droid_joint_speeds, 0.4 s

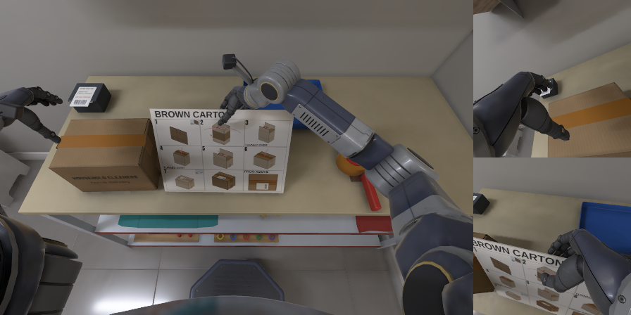R joints 20 58 -69 85 50 -67 72, 536 62 250, -21 58 -79, 96 -2 -27, 39, tips 15 20 124, 22 74 125, 4 74 125, -13 75 122, -27 77 109. L joints 86 39 -42 105 52 -81 -4, 448 470 318, 29 -10 -95, -93 -25 -26, 91, tips 15 6 125, 21 -100 125, 4 -100 125, -13 -100 122, -28 -99 105. Torso joints 745. Base. Head 2 59. Camera 102 4 741, 51 2 -86, 4 -100 0

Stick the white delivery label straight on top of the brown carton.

[0.14, 0.19, 0.20, 0.05, 0.26, -0.24, -0.17, 0.59, 0.000, 0.000, 0.000, 0.000, 0.000, 0.000, 0.000, 0.000, 0.000, 0.000, 0.000, 0.000, 0.000, 0.000, 0.000, 0.00, 0.00, 0.00, 0.00, 0.00, 0.00, 0.00, 0.05, 0.000, 0.000, 0.000, 0.000, 0.000, 0.000, 0.000, 0.000, 0.000, 0.000, 0.000, 0.000, 0.000, 0.000, 0.000, 0.000, 0.000, 0.000, 0.000, 0.00, 0.00]
